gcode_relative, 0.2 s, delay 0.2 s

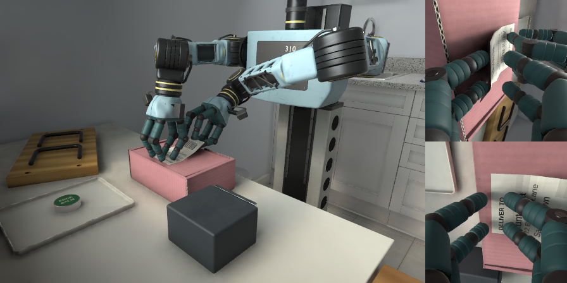R 574 -7 98, 17 0 -99, -99 -1 -17, 15, tips 19 -16 131, 19 15 131, -19 15 131, -19 -16 131. L 479 -9 112, 85 1 -53, 53 1 85, 13, tips 19 15 131, 19 -15 131, -19 -17 131, -19 15 131. Base. Camera 936 524 348, -66 -67 -33, -71 70 0

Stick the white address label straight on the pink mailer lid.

T1 G91 G1 X0.2 Y-0.4 Z-0.3 A0.0 B0.0 C0.0 S21.5
T2 G91 G1 X-1.5 Y0.5 Z0.9 A0.0 B0.0 C0.0 S12.8
T2 M100 (middle) 0.0 1.0 -0.2
